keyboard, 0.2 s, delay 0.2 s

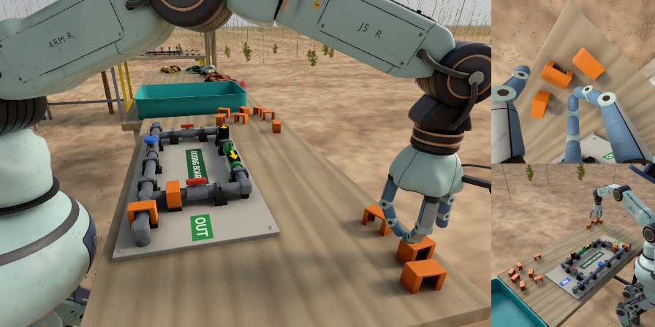R 264 306 376, 0 100 0, -94 0 -35, 49, tips 0 -79 147, 8 5 146, -8 5 146. Base. Camera 1197, 0 43 90, 100 1 0

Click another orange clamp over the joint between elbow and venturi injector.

> f1
